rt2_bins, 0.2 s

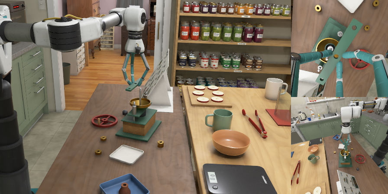R 625 -80 247, -1 0 -100, -92 39 1, 22, tips 0 -24 199, 12 7 197, -12 7 198. Base. Camera 565 -1395 700, 8 93 -37, 100 -8 3

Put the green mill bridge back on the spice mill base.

0 138 138 123 128 129 126 245 128 128 128 128 128 128 128 128 128 128 128 128
